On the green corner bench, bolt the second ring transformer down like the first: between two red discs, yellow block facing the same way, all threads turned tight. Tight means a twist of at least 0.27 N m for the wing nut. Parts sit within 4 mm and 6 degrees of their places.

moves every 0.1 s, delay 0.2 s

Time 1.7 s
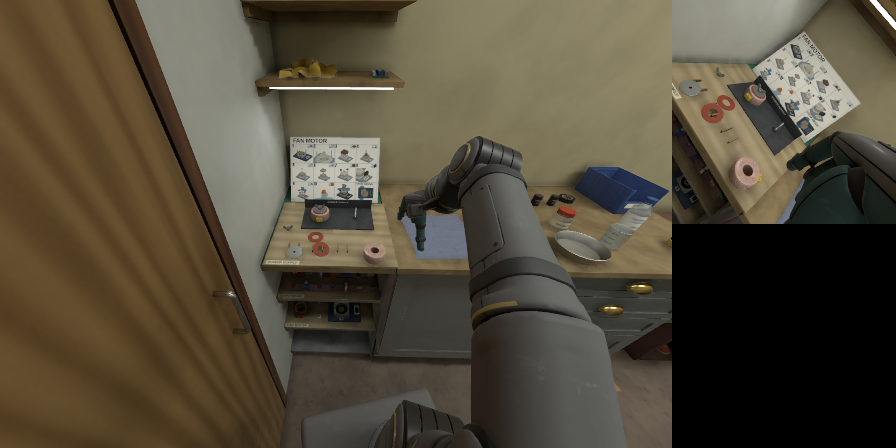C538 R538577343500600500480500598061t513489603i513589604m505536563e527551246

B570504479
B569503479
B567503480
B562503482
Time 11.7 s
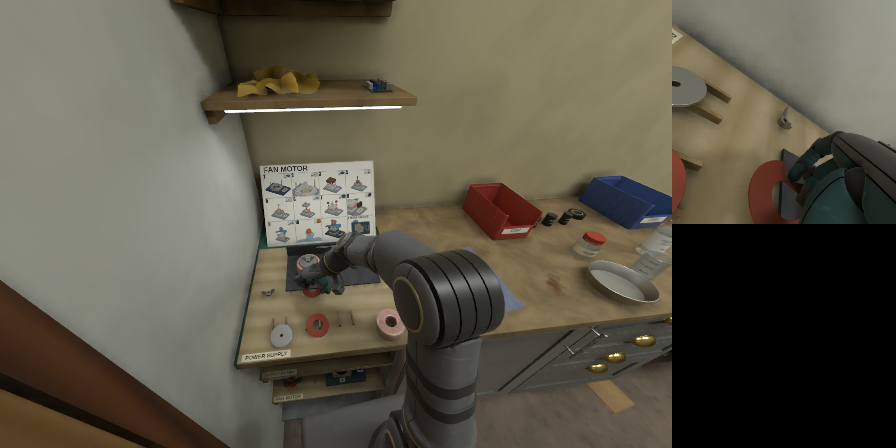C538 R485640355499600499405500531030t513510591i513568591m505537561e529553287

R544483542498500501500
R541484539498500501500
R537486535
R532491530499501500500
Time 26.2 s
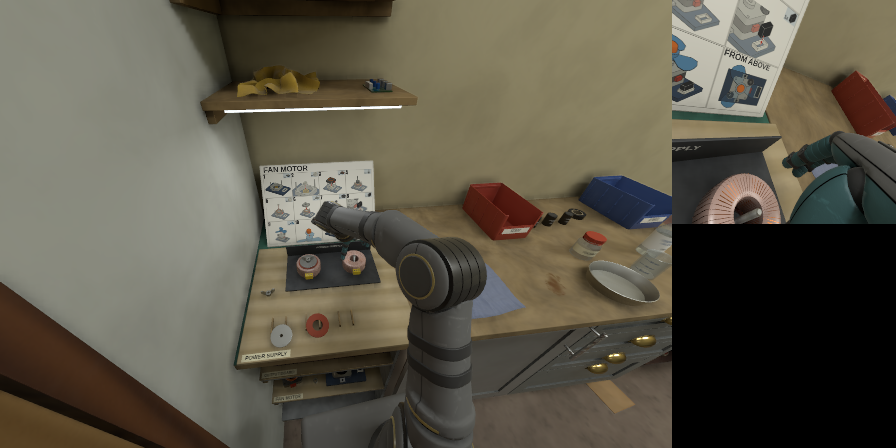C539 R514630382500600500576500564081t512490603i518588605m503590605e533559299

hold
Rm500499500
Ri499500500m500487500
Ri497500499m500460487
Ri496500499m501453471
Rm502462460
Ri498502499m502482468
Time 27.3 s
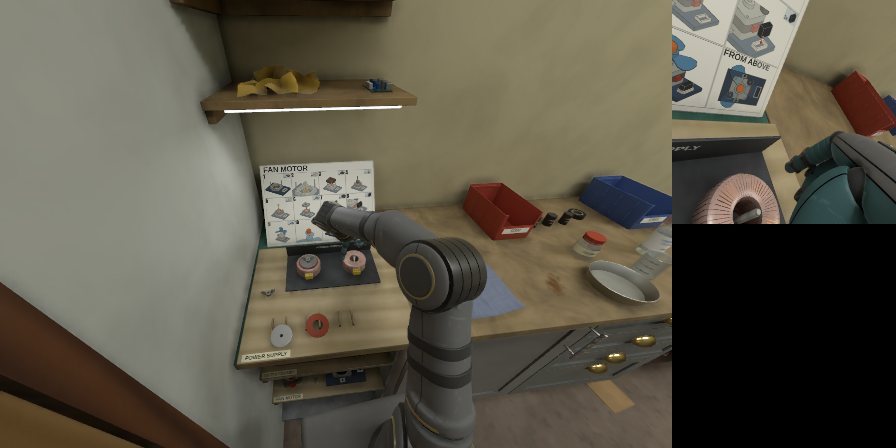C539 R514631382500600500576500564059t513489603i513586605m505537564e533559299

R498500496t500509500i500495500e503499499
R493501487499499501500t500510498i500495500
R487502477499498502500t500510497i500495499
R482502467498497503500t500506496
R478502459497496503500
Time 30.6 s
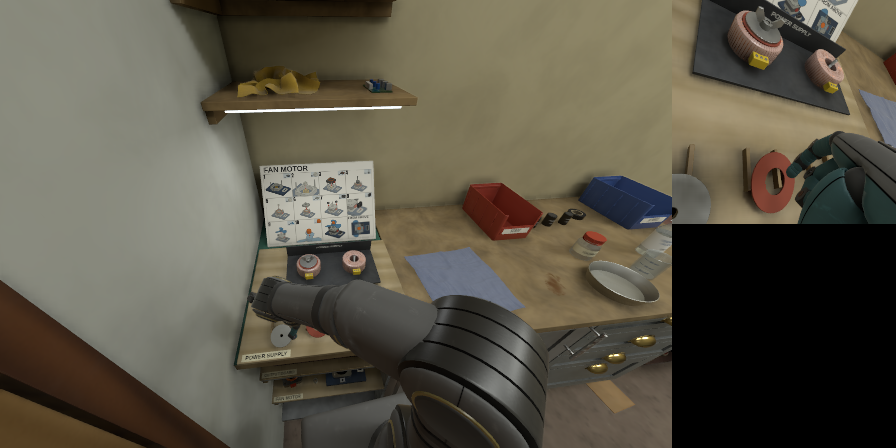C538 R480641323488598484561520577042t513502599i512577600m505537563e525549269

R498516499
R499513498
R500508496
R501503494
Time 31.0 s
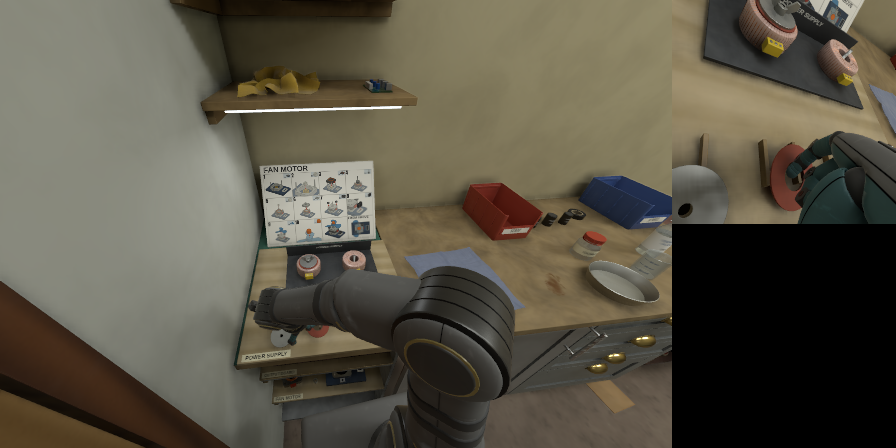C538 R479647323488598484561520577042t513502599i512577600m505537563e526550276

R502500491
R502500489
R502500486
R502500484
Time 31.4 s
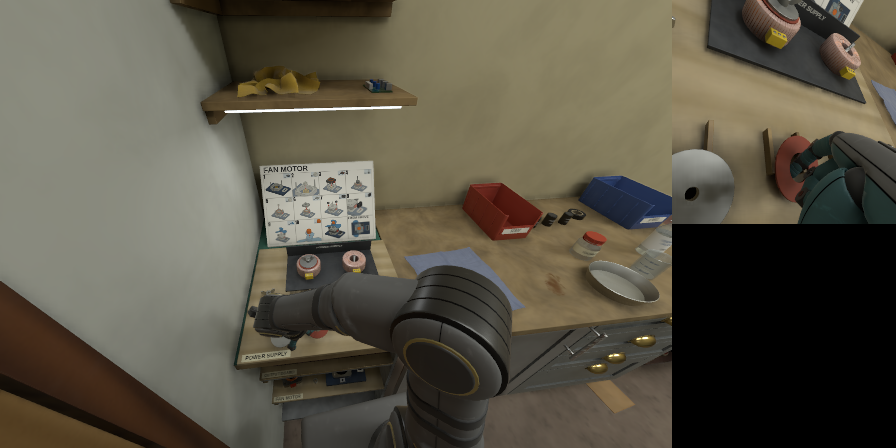C538 R479648320488598485561520577042t513502599i512577600m505537563e525549274

R503500482
R503500482
R503500483
R502500486
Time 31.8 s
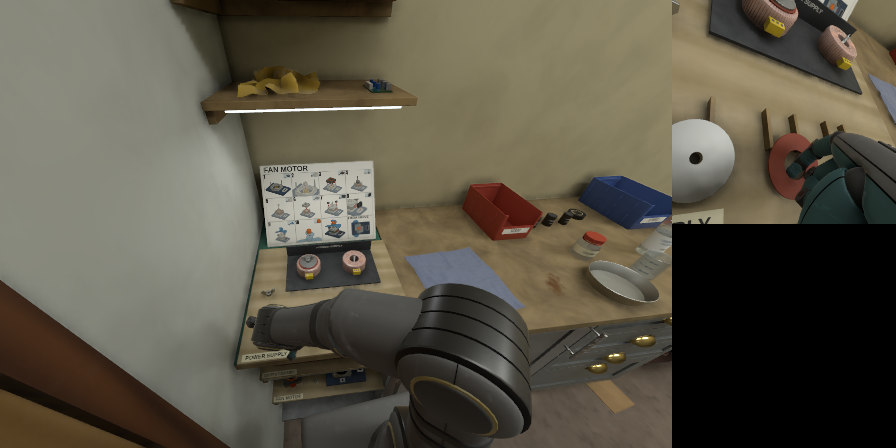C538 R480648314488598485561520577042t513502599i512577600m505537563e525549267

hold
R501500497
Ri501499500
hold
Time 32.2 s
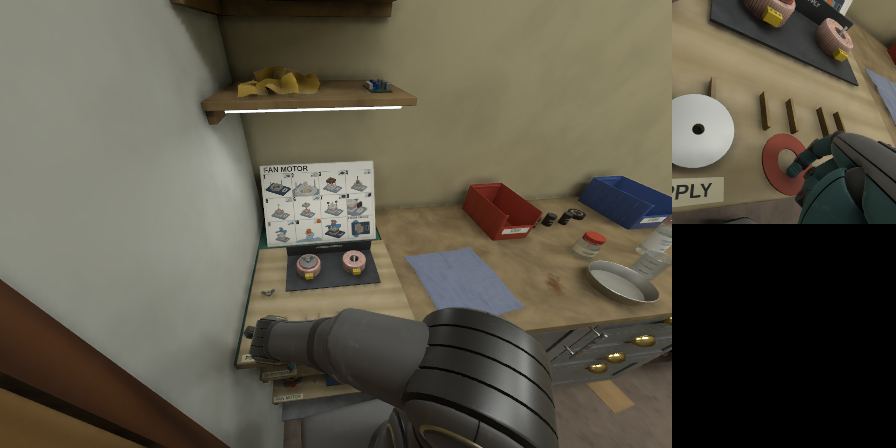C538 R480648310488598485561520577042t513502599i512577599m505537563e525548263

hold
R502493503501500500500t500505494i500494494e498501486
R505486507502500498500t500511492i500488492
R510482514506500495500t500511493i500488493
R513484519509500492500t501509496i501490497
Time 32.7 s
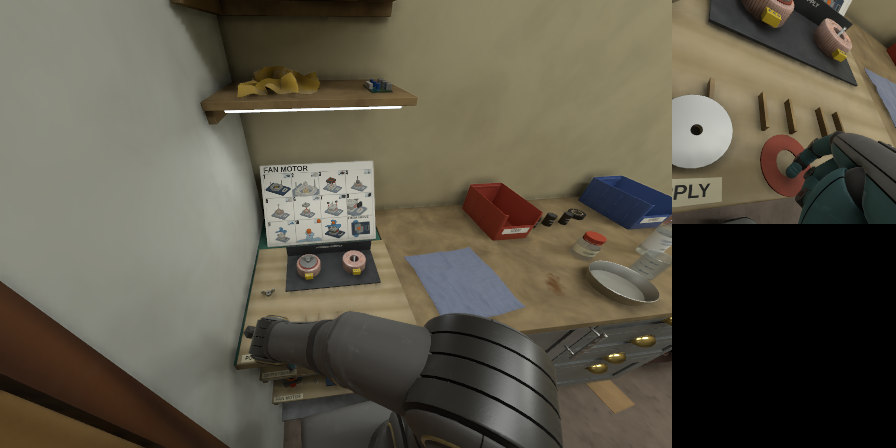C538 R481646311488598486561518577034t513507595i513571595m505537563e524549259

R515488521511500491500t501506498i501494499
R513492519510500492500i501495500
R509496513
R505498507503500498500i500498500
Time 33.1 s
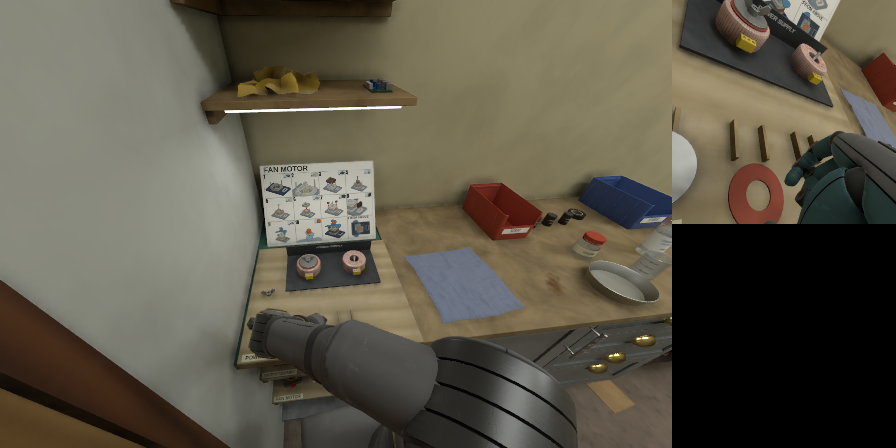C538 R486642317498600497562504578020t514516591i514561592m505537563e524549258

Rt500501500
Rt500502500
Rt500499500i500499500
R500500500t500501500
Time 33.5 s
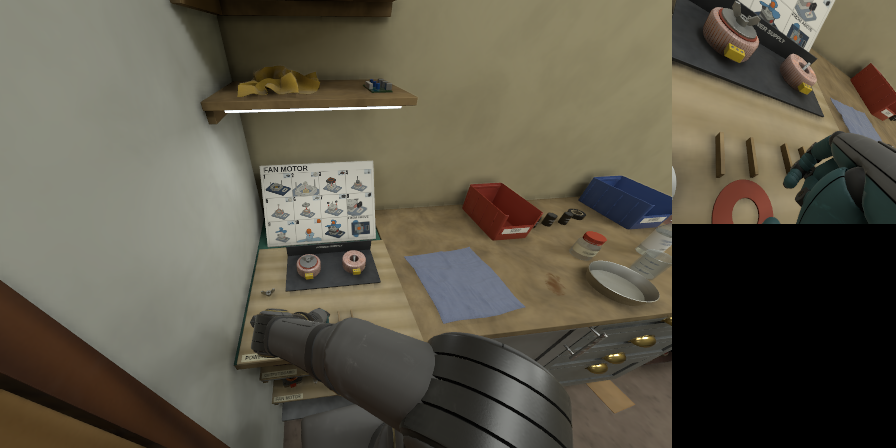C538 R487641319500600500562500578017t514518590i514559592m505537563e524549258

R497503497t500501500i500498499m500500499
R494506494t500505499i500496498m500500497
R491509491t500501500i500501500m500500499
R490510491m500500501
R493513493
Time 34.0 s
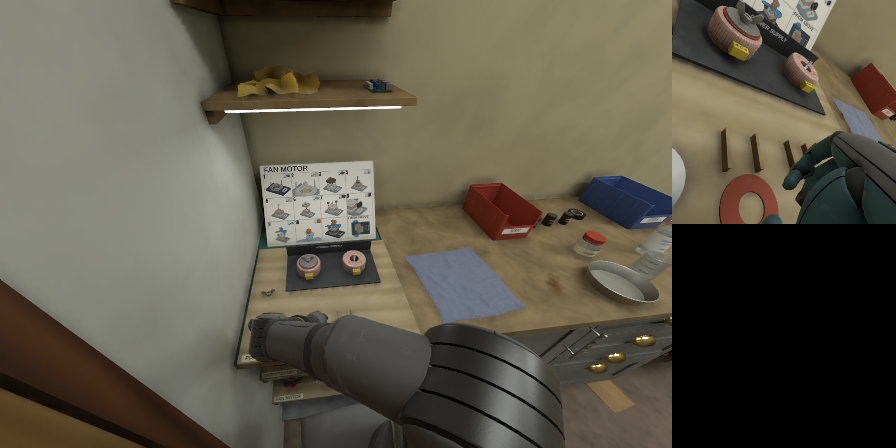C538 R485643317500600500562500578013t514521590i514556591m505537561e524548262

R496516497m500500501
R499517500
R501517501
R501514501
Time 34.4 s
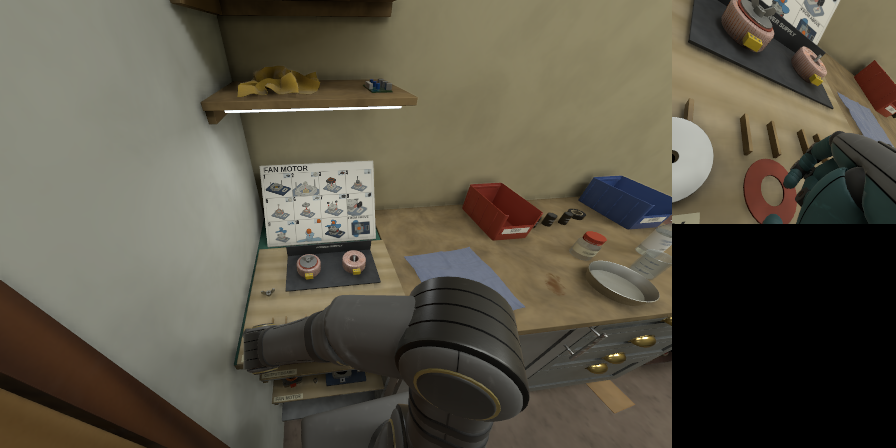C538 R483648315500600500562500578016t514520590i514559592m505537563e525549275

R501512500t500503500i500497500
Rt501505500i501495500
hold
Ri501495500
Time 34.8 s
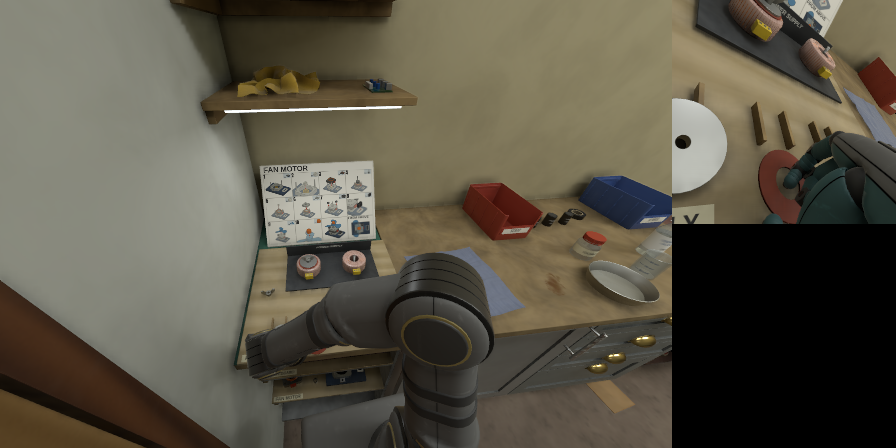C538 R483653315500600500562500578013t514521590i514558591m505537563e524551282

Ri500495500
Rt500501500
Rt500502500i500496501
Rt500503500i500496501
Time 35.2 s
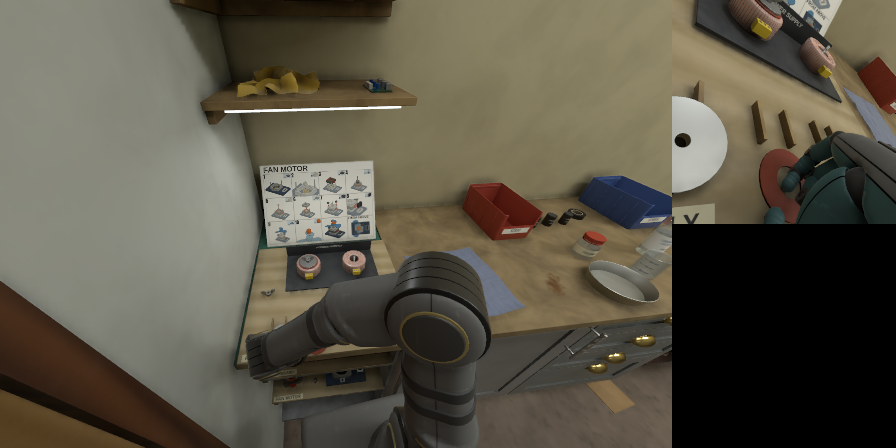C538 R483653315500600500562500578007t514525590i515553591m505537562e524551282

Rt500503500i500496501
Rt500503500i500495500
Rt500500499i500498499
Rt501502498i501496498m500500498
Rm500500497
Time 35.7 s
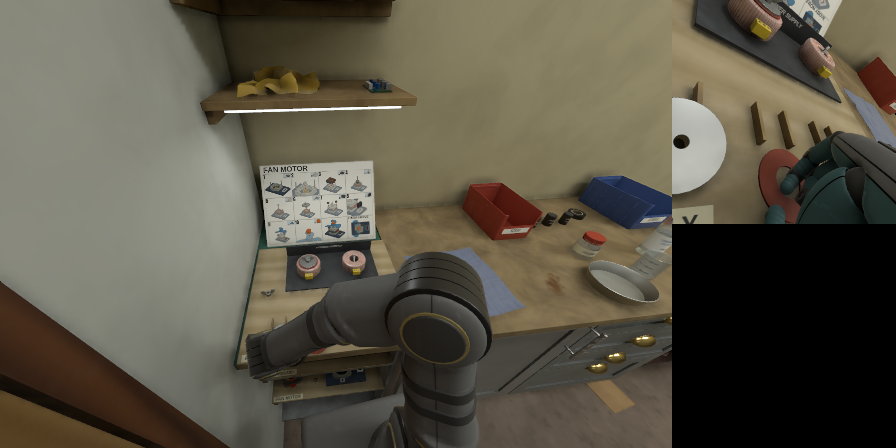C538 R483652315500600500562500578005t514526591i515552592m505537562e524551281

Rt501504499i501496499
Rt500504499m500500497
Rm500500497
hold
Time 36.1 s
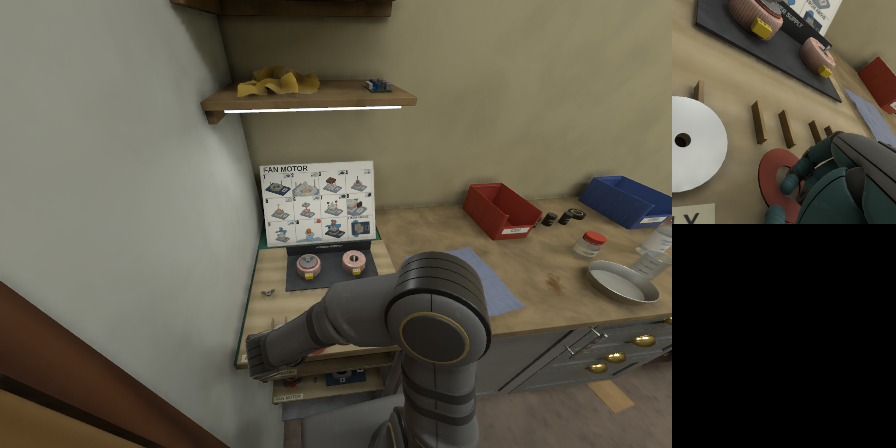C538 R483653315500600500562500578005t515526590i515551591m505537559e524551282

hold
Rm500500497
hold
hold
R500494501
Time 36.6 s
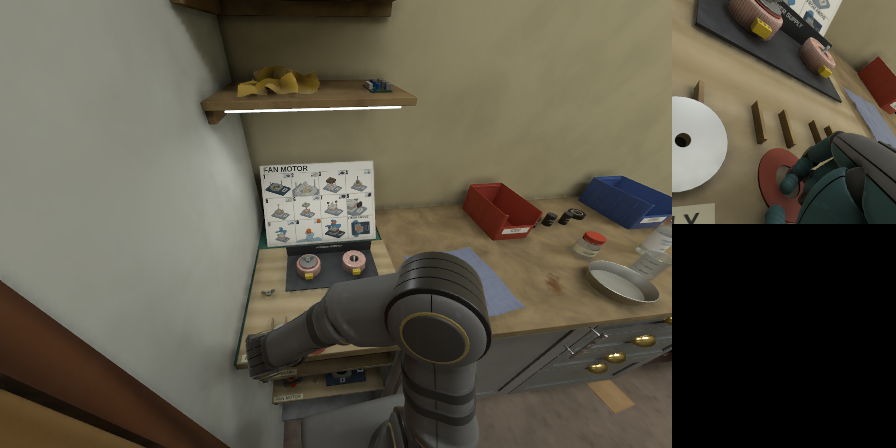C538 R483653315500600500562500578005t515526590i515551591m505537555e524551282

R500487501
R502477504500499500500
R505472508500497500500
R511472517501491501500t501502499i500497499
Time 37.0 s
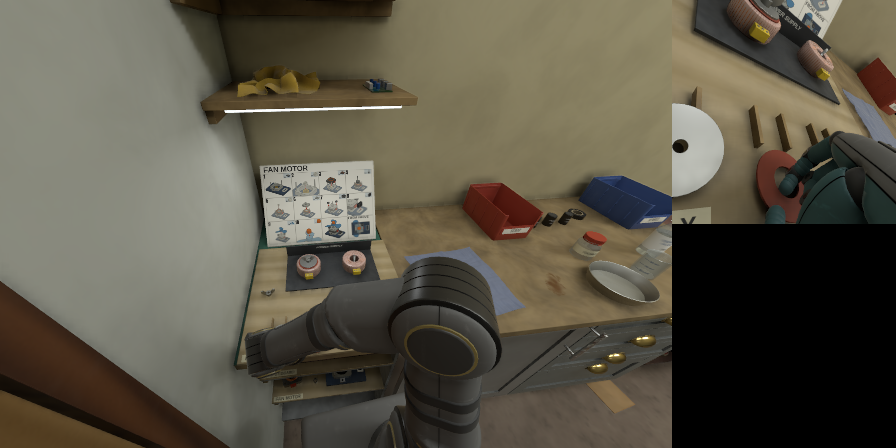C538 R483649315500600500562500578005t514526591i515551592m505537555e525550275

R516473527502483503500i500498499m500500501
R522477539504477506500m500500502
R526481548504472508500
R530485554503470508500
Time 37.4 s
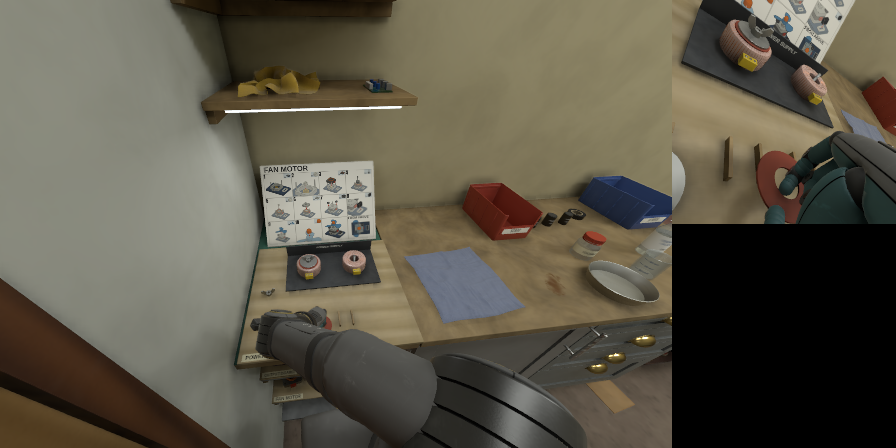C538 R487640322498600501552500586005t515526591i515551592m505537555e523549255

R531487556502469508500
R529489551502471507500i500497499
R527492545502475506500t500504498i500496498
R525494540501479505500i501496498m500500499
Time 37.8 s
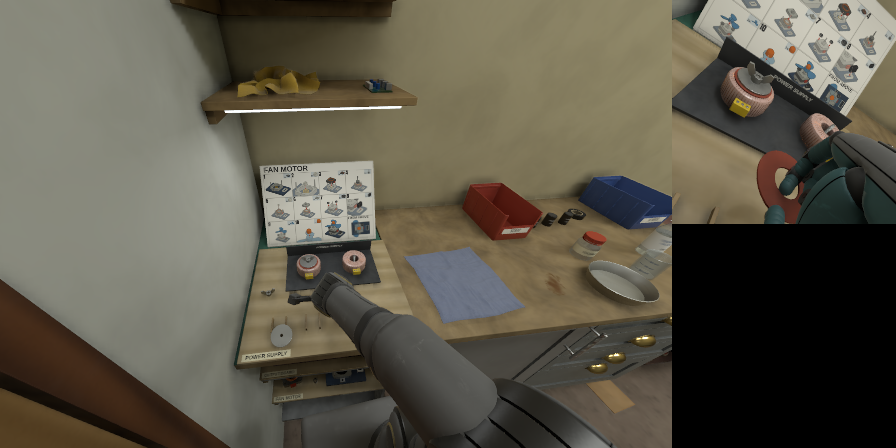C538 R496635340486599501518502598005t515526591i515551592m505537556e527549250

R524495538501480505500
R523495537500481505500m500501498
R522494537500481504500
R522492539500480505500
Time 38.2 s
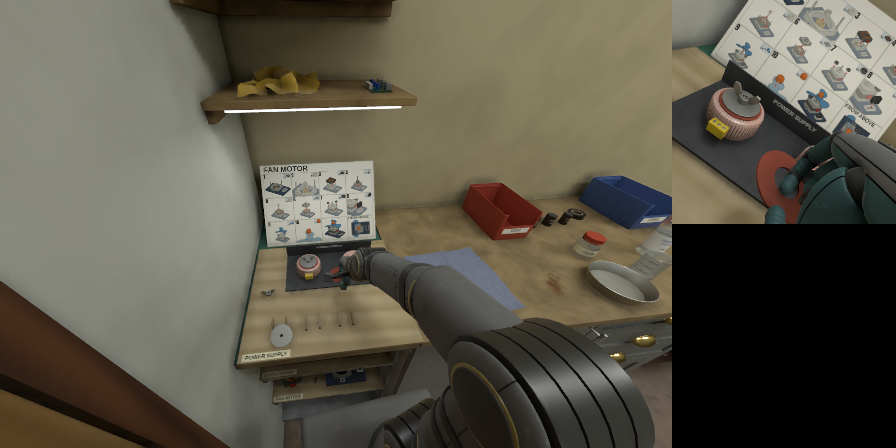C538 R505632356479598496488502599005t514526590i515551592m505537555e534548265

R522492541500478506500
R521494540500479506500t501504499
R519497536500481505500
R515502528499484504500i500495498
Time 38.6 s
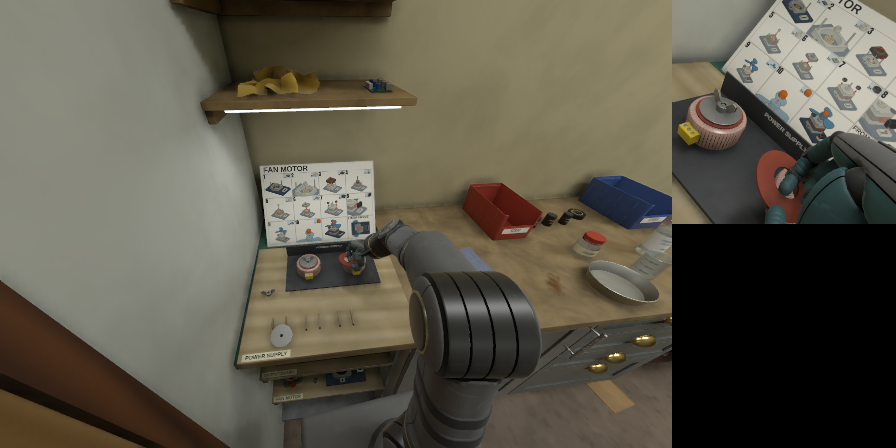C538 R512629369474596489463501593006t514526590i515551592m505538554e527551281

R511507520499487504500
R507508512499492502500
Rt501505498i501496498
hold
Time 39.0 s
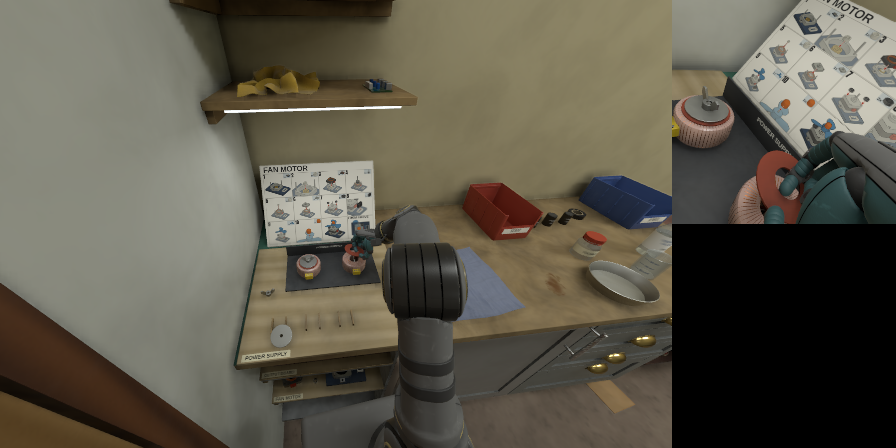C539 R517631377473595483448500585006t515525591i515550592m505538554e525557295

hold
hold
hold
hold
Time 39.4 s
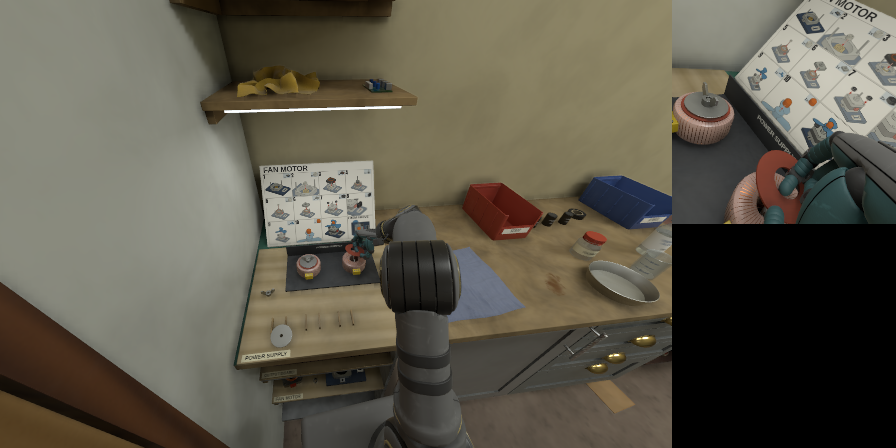C539 R517631377473595483448500585006t515526591i515550592m505538554e525557296

R500500500
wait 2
R501507500
R501514501
R501518501
R501517501e496506508
R501511500
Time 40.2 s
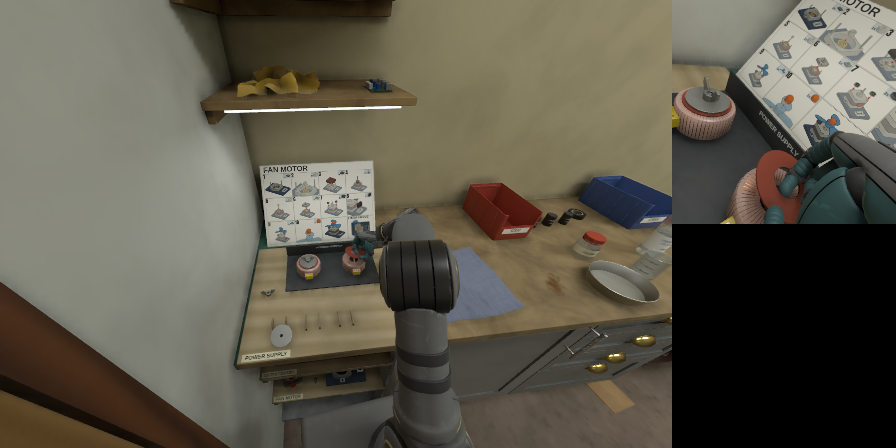C539 R517635378473595483448500585006t515526591i515550592m505538554e525558297

hold
hold
hold
Rt500502499i500498499
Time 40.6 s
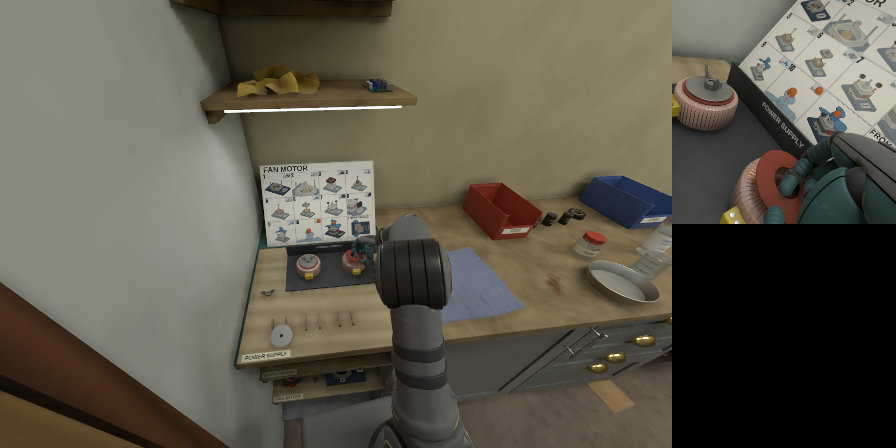C539 R517638378473595483448500585006t515525591i515550592m505538554e524559299

R500500500t500501500i500500501
R500499500t500499500i500501500
R500498500t500498500i500502500
R500497500t500497500i500503500
R500494501t499495500i499506500m500499502
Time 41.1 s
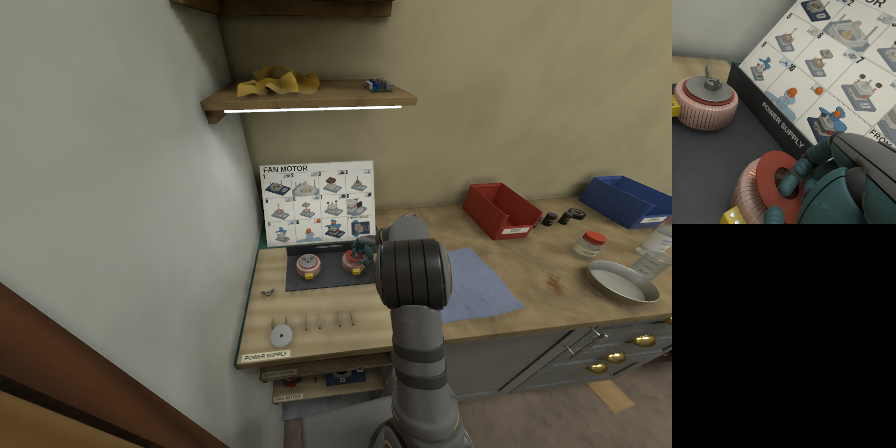C539 R517638377473595483448500585007t515525591i515551592m505538554e524559298

R501485501t500497500m500499504
R501477501m500499506
R501480500m500500505
Rm500500504
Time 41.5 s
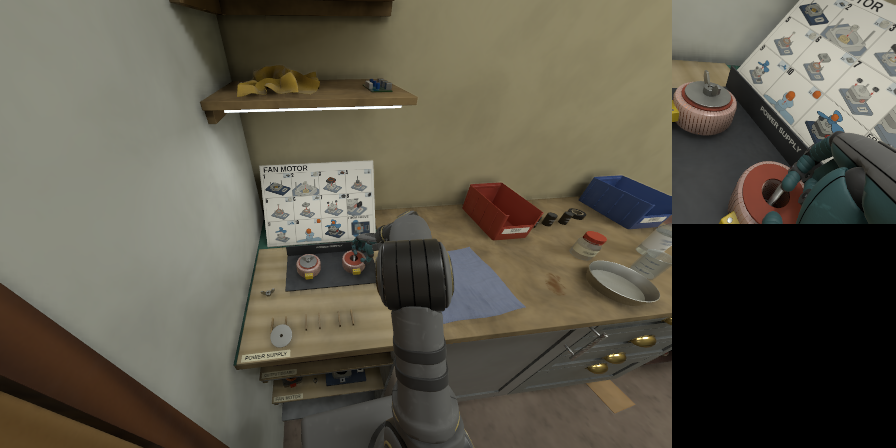C539 R517633378473595483448500585013t514521591i514557592m505537558e525558297

hold
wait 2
Rt500498503i499504504m500500504
Rt500490510i500513511m499501518
Rt501478513i501525513m498519536
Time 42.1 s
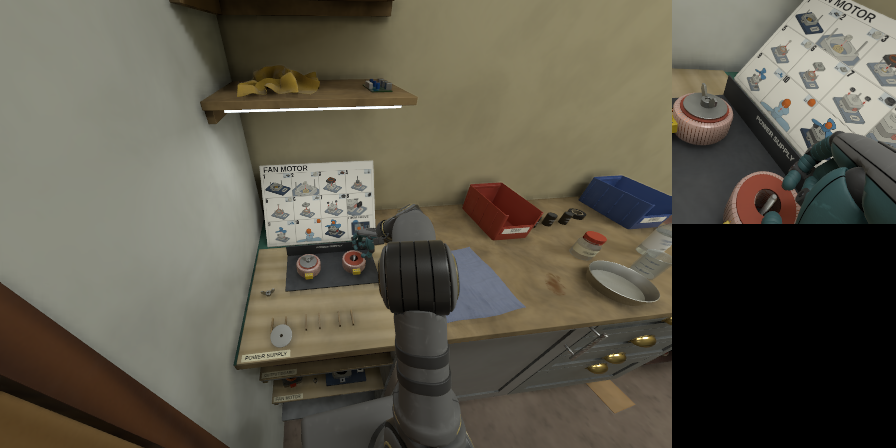C539 R517631378473595483448500585013t515521591i514557592m505536562e525557296

Rt501474510i502527508m498546539
Rt499478504i504519502m499547527
Rt498488500m500538510
Rt498494499m500519500
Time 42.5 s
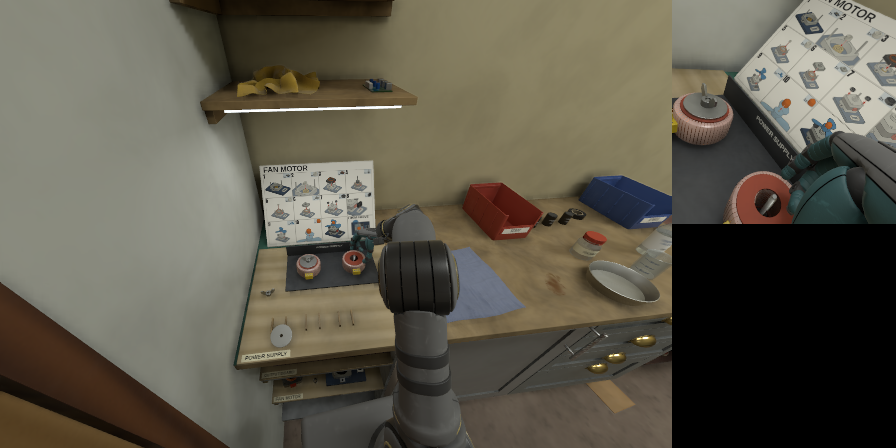C539 R517631378473595483448500585062t515499605i515585605m503561602e525557296

hold
R499499499500499500500t499503501i500497501m500499499
R493500493501495499500t499508501i500495501m500491500
R486501486502489497500m500489500
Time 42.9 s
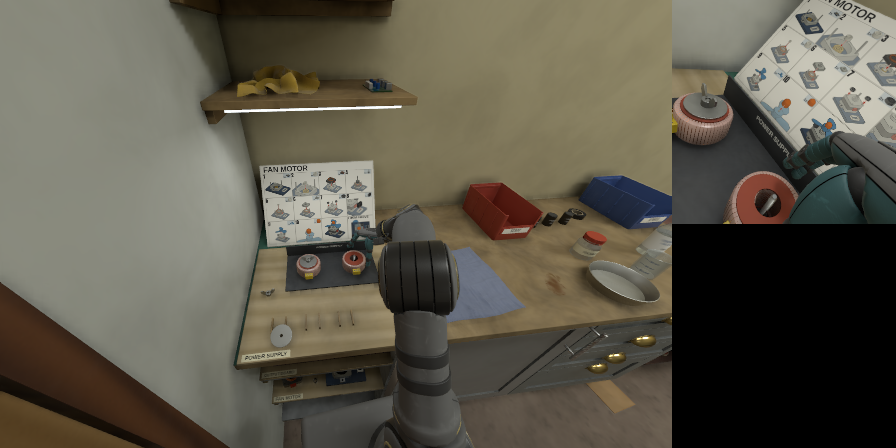C539 R517631378473595483448500585081t513490603i517587605m503589605e525557296

R477502477503482495500i500498500m500495500
R471501471505477493500t500503500m500496500
R464502464506472492500t500503500
R460503459508468491500t500501500i501506498m500499500
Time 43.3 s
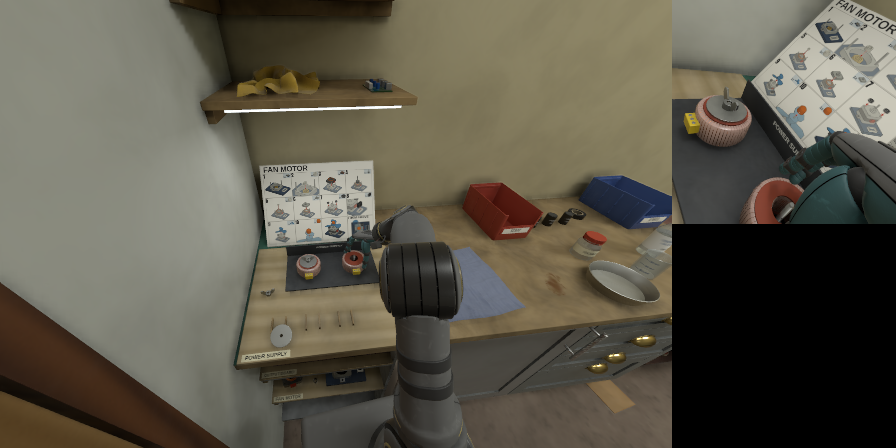C539 R512631372479596482436500577069t513498605i517580607m503580605e524555291

R457504456509466492500t500505501i500503500m500498500
R456504455510466493500t500501500i500503499m500500499
R456503454511466494500i500502499m500500499
R457503454512465495500i500500499m500501500
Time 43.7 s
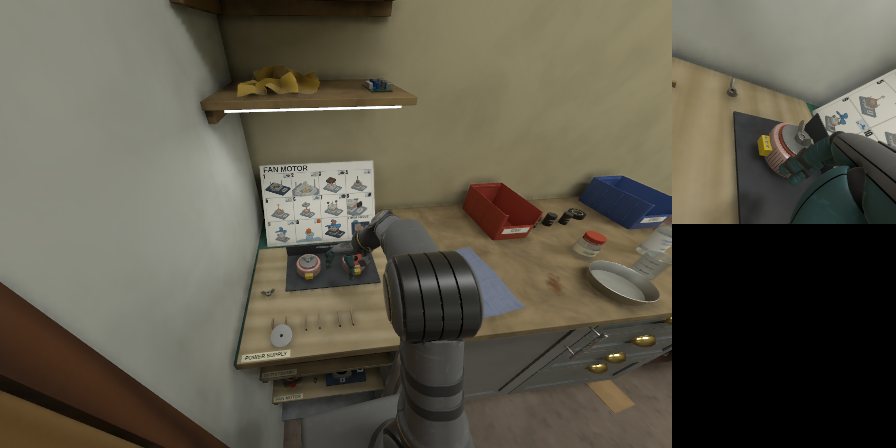C538 R498632358496599488412502547066t513501605i517582607m503578605e525551283

R457503454512465496500i500498499
R458504455512466497500i500497500
R460504457511468499500t500499500
R464503459511470500500t500504500m500498500
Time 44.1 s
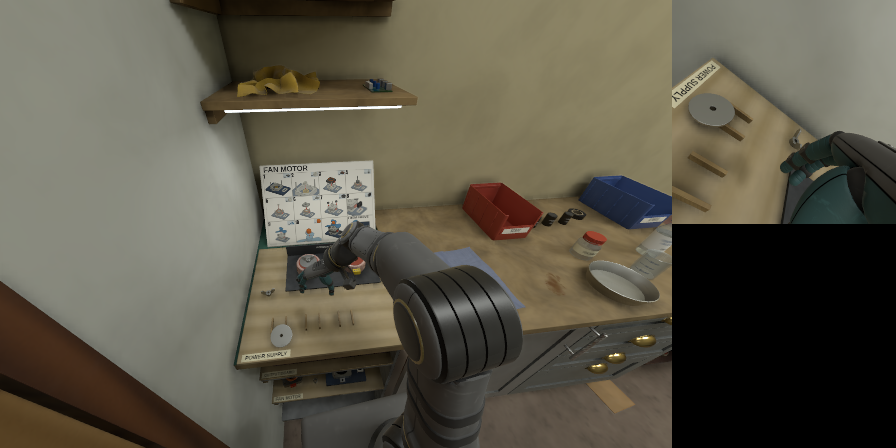C538 R482634342504600503400504506066t513501605i517581606m503578605e526549275

R469502465509473501500t500499500i500499500m500499500
R473502469508477501500t500502500
R479502476506481502500t500498500i500499500
R484502482505486502500
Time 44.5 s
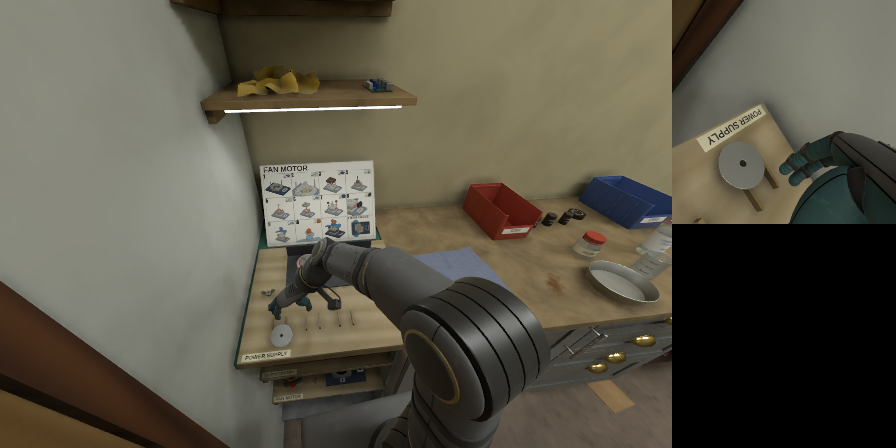C538 R470635328501598518405506471064t513502605i517579606m503577605e527549271

R491501489503491501500
hold
hold
hold
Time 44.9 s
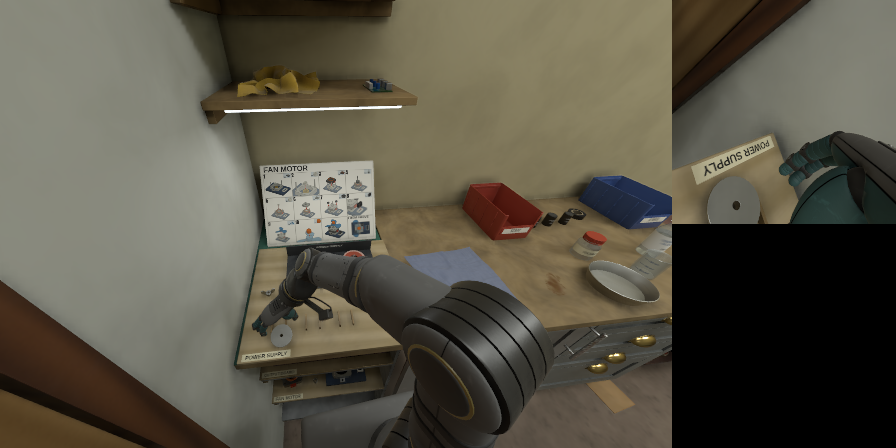C538 R464636322496597523411507456065t512501605i517578606m503577605e527549270

hold
hold
hold
R501499502
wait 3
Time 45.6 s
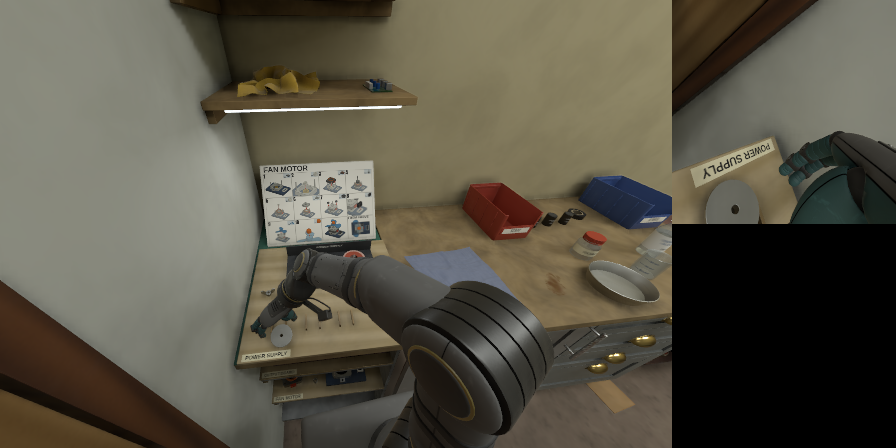C538 R464635322496597523411507456065t512501605i517578606m503577605e527549270

R501508498
R501516496
R501522496
R500522499
R500520502
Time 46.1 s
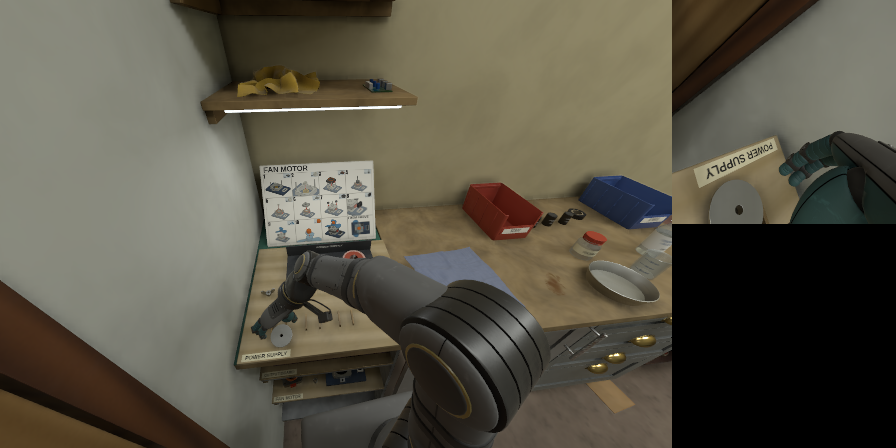C538 R464639321496597523411507456065t512501605i517578606m503577605e526549271

R501517503t500501500m500497500
R501513504t500503500i500497500m500495500
R500510503m500495500
R500506502t500503500m500495500
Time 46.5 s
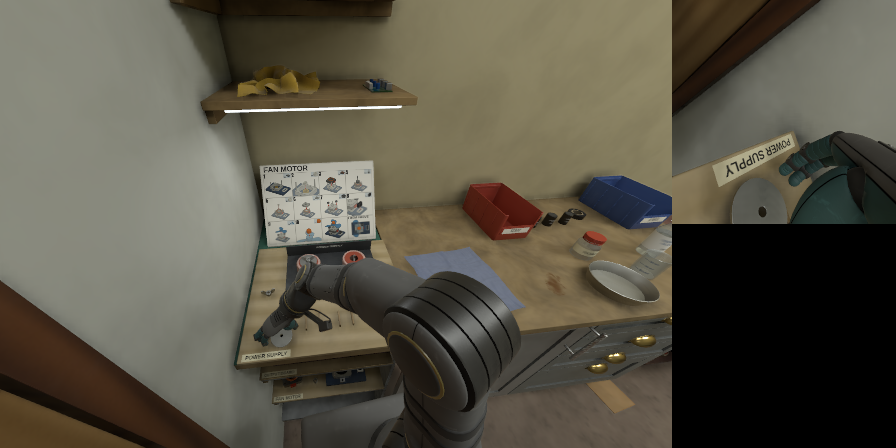C538 R464646321496597523411507456064t513501605i517578606m503576605e523550275

R500503501t500503500i500497500m500495500
Rt500503500m500495500
Rt500503500m500495500
Rt500498500i501497500m500500499
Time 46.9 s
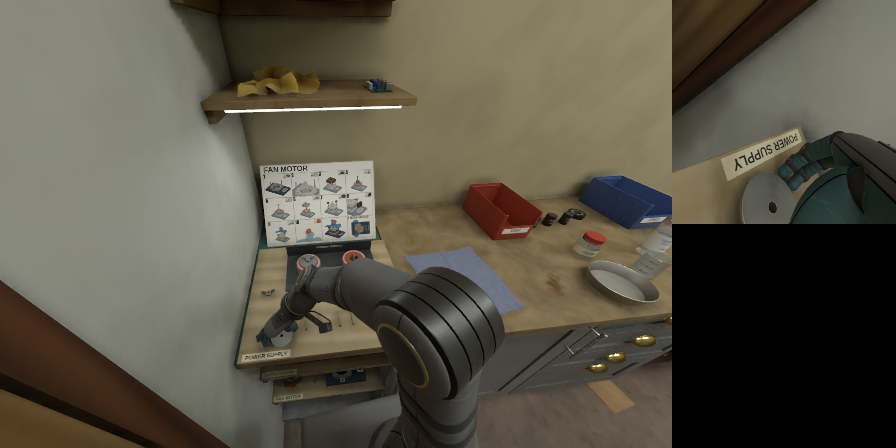C538 R464648322496597523411507456056t513504605i517575606m503570605e522550276

Rm500501500
Ri500496500
Ri500496500
Rt500499500
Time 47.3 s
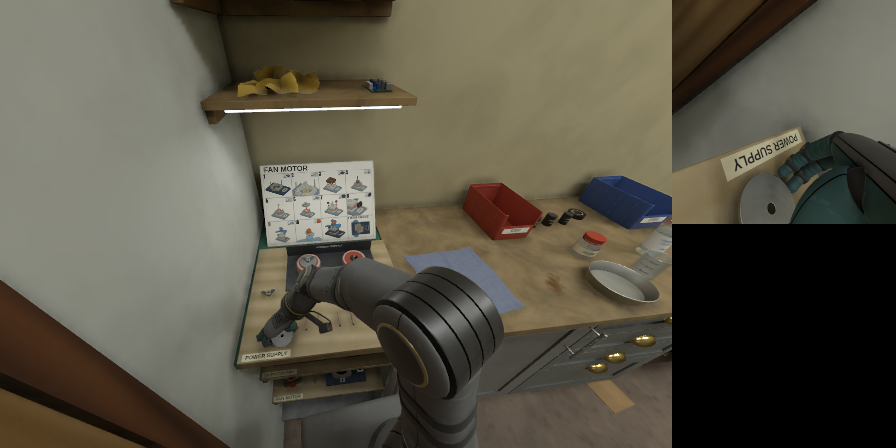C538 R464648322496597523411506456057t513503605i518575605m503570605e522550276

Ri500495500
hold
Rt500499500
Ri500495500
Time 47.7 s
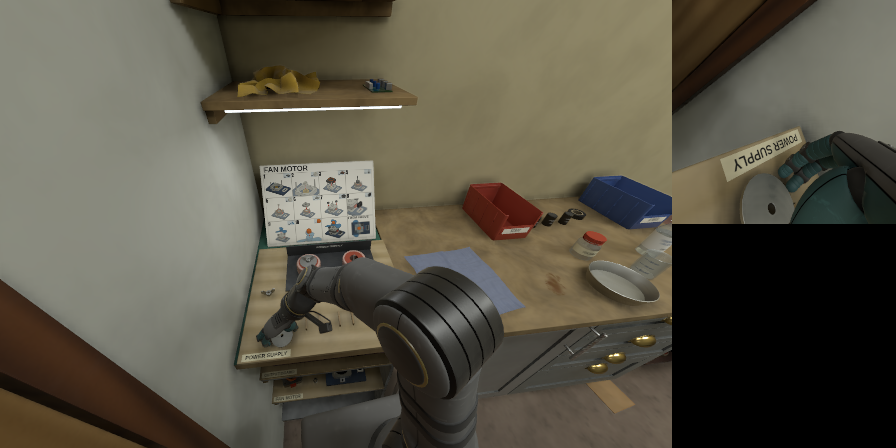C538 R464648322496597523411507456058t512502605i517574605m503570605e522550276

Rt500499500
Rt500499500i500495500
Rt500499500i501495500
Rt500499500i501494500
Rt500499500
Rt500499500i500494500
Rt500499500i500494500
Rt500499500
Ri500494500
Rt500499500
hold
Ri500495500
Rt501499500i500495500
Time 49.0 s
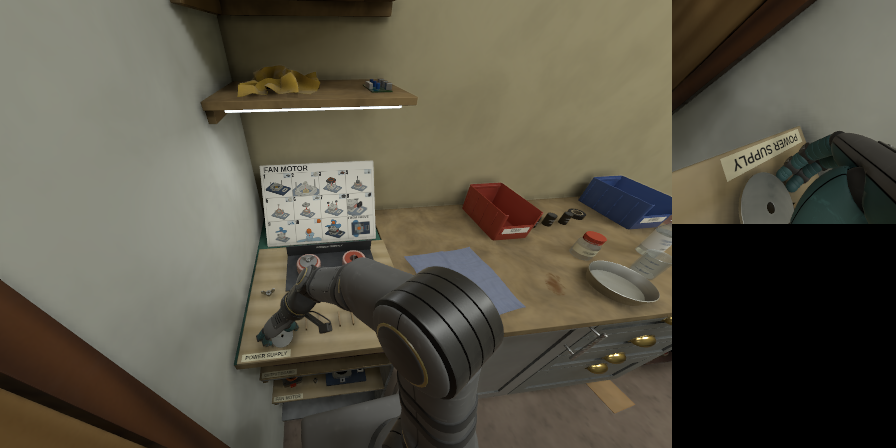C538 R464648322496597523411507456058t512499605i517570605m503570605e522550276

hold
Rt500502500i500498500m500499500
Rt500510501i500494500m500496500
Rt500517501i500489499m500494499
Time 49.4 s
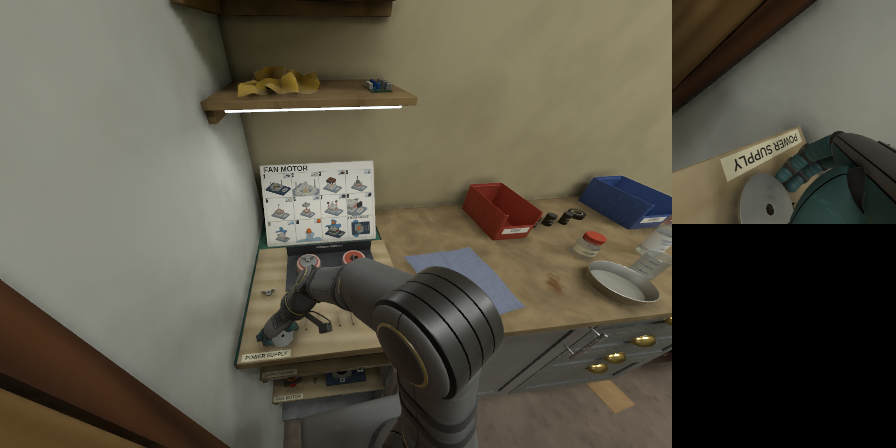C538 R464648322496597523411507456059t513498605i517569605m503570605e522550276

Rt501518500i500487499m500494499
Rt501515499i500487498m500494498
Rt501514499i500486498m500495499
Rt501514498i500488498m500493499
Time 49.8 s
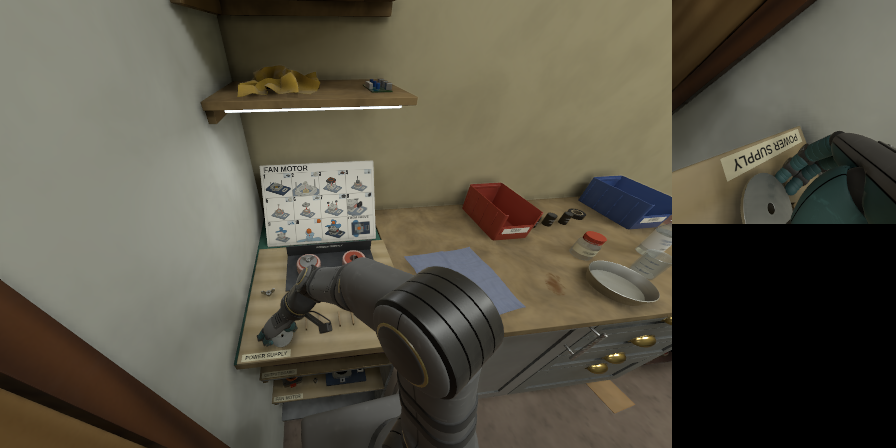C538 R464648322496597523411507456045t513508605i517565605m503566605e522550276

Rt501514498i500487498m500493499
Rt501515498i500486498m500494500
Rt500510499i500490499m500497500
R501500501t500498501i500500499m500502501
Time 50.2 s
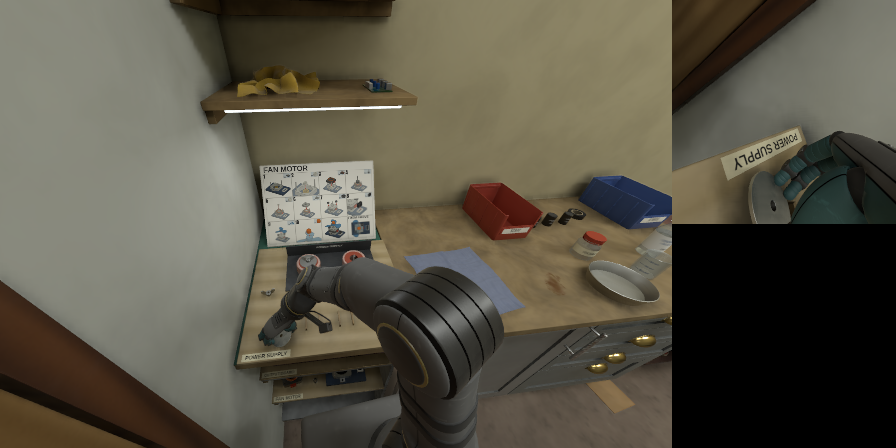C538 R464648322496597523411507456035t513513604i518562605m503559604e522550276

Rt500494501i500503500m500504500
R501499501t500494501i500504500m500505500
Rt500495500i500504500m500505500
Rt500496500i500504500m500504500
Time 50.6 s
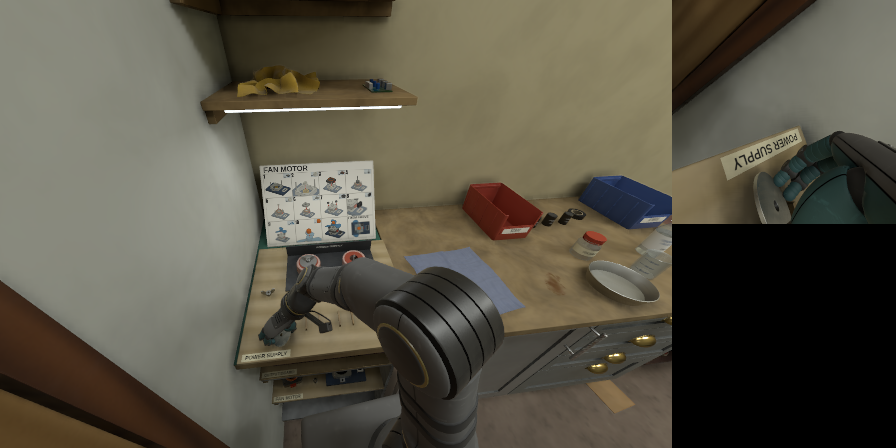C538 R464648322496597523411507456042t513509605i518564605m503562604e522550276

R500497500t500492500i500511500m500510501
R501492499t500489499i500513500m500512501
R501487497t500493499i500509500m500511501
R502485496t500498499
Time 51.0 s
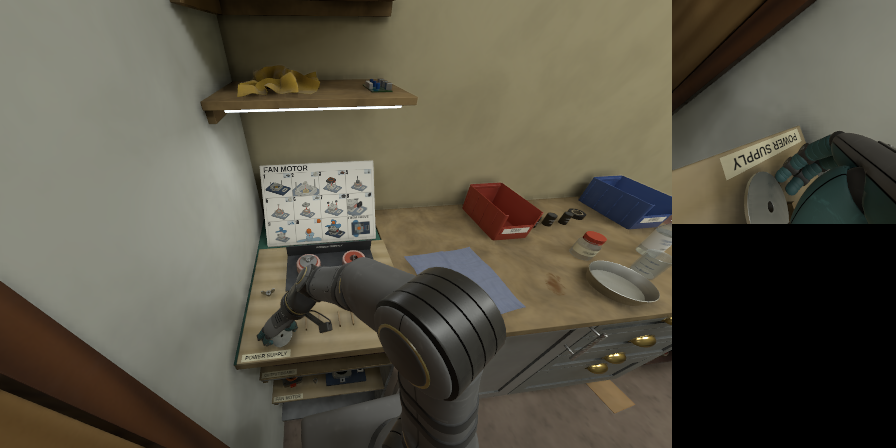C538 R464647322496597523411507456059t513501605i518574605m503571605e522550275

R501486497t500502500
R501491498
Rt500502500
hold
